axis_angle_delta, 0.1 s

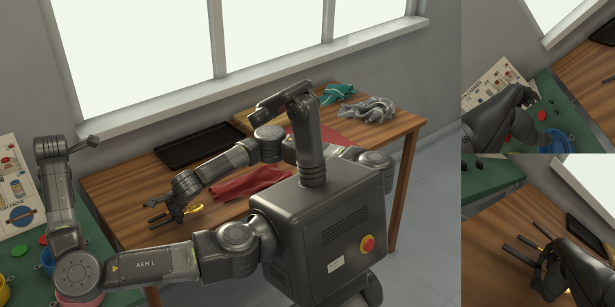R 477 192 16, 0 0 -100, 100 -8 0, 2, tips 17 34 106, 18 57 108, 6 45 63, -10 43 56, -22 41 51. L 546 463 222, 1 0 -100, -100 0 -1, 72, tips 15 -3 125, 21 -90 126, 4 -91 125, -13 -91 122, -28 -93 108. Base. Camera -510 584 937, 71 -44 -55, -56 -83 -6

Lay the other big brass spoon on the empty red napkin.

right position: 0.0 -0.4 1.3; gripper: 0.0; thumb: 0.1 0.6 -0.4; index: 0.1 -0.7 -0.4; middle: 0.0 0.0 0.0; ring: 0.0 0.0 0.0; little: 0.1 -0.1 0.1
left position: 0.0 0.0 0.0; gripper: 7.2; index: 0.0 0.0 0.0; middle: 0.0 0.0 0.0; ring: 0.0 0.0 0.0; little: 0.0 0.0 0.0
base: 0.0 0.0 0.0
